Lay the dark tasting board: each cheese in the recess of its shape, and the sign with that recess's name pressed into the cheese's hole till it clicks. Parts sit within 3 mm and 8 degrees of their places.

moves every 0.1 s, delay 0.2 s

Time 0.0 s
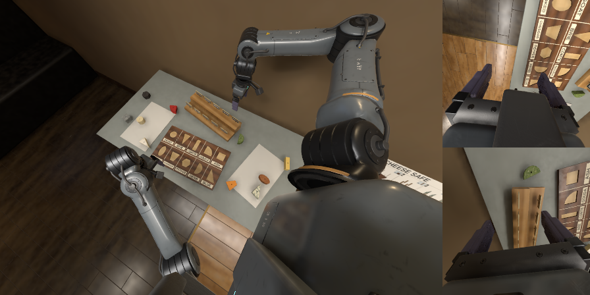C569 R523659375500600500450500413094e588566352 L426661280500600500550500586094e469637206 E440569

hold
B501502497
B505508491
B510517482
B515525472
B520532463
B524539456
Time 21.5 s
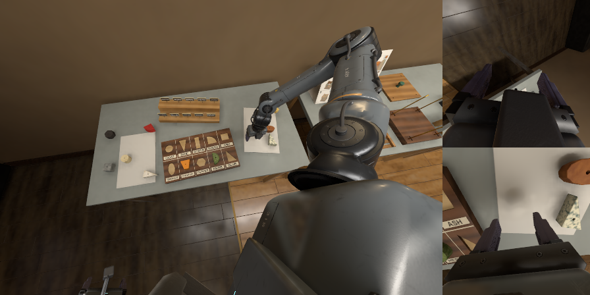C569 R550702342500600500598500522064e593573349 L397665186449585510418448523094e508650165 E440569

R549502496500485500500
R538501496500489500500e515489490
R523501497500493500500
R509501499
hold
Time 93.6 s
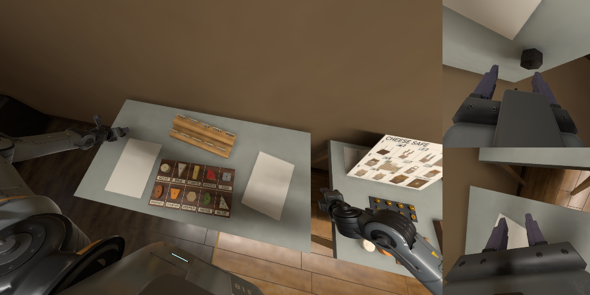C569 R609665259534586539521534408036e628578173 L344700356490581558401499484069e360581275 E522569

L495500502
L500500500
hold
L500501500
L504506500
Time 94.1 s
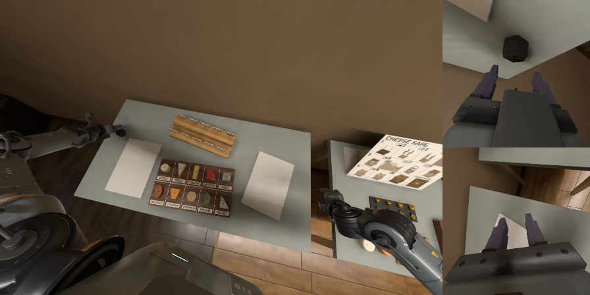C569 R610665259534586539521534408036e628578173 L335700360490580559401500483069e362585277 E522569

L508511500500499501500
L507516500
L503519500
L500518500
L500515499
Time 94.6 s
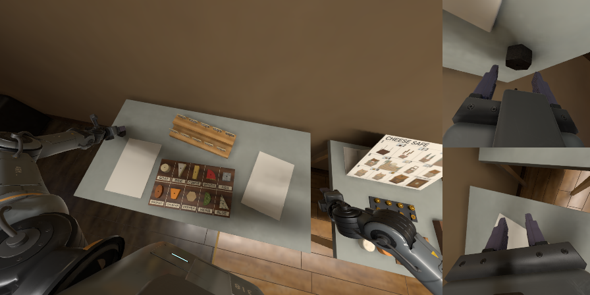C569 R610665259534586539521534408036e628578173 L337706360489580559402500482069e364588279 E522569

L500509500
hold
hold
hold
L500500500500500500495
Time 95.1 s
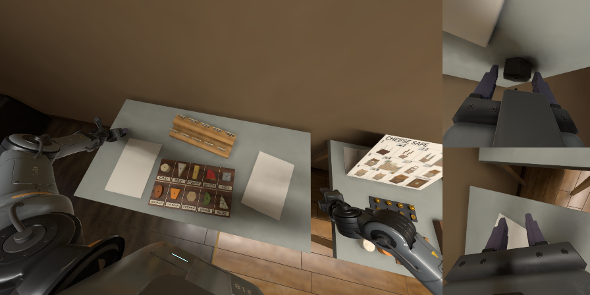C569 R610665259534586539521534408036e628578173 L337711360489580559402500482069e368595280 E522569

hold
hold
hold
L500500500500500500495
hold
L500500500500500500495
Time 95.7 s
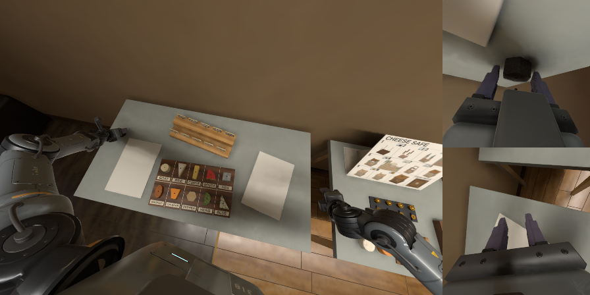C569 R610665259534586539521534408036e628578173 L337711360489580559402500482059e368595280 E522569

hold
L500500499500500500495
hold
L500500500500500500495
hold
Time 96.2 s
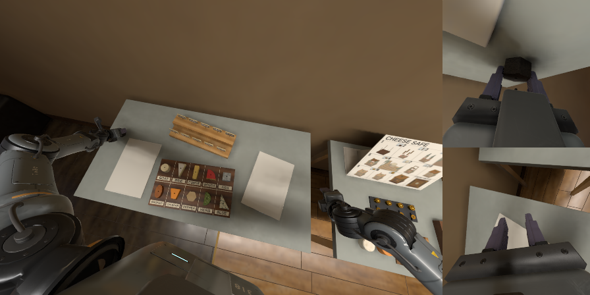C569 R610665259534586539521534408036e628578173 L337711360489580559402500482049e368595280 E522569

L501497500
L504485498
L509471494500501500496
L521465484500504500500
L536466475500507499500
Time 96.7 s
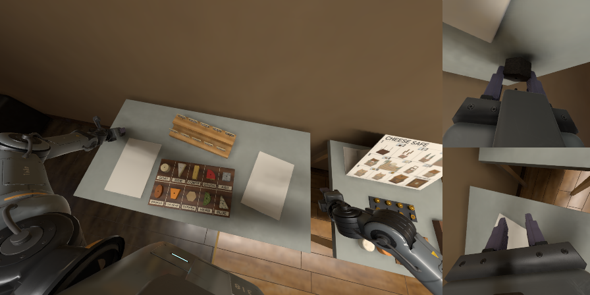C569 R610665259534586539521534408036e628578173 L339707359489580559402500482047e366591280 E522569

L547476469500508499500
L552488467500509499500
L554496466500510500500
L554499465500510500500
L553500466500510499500
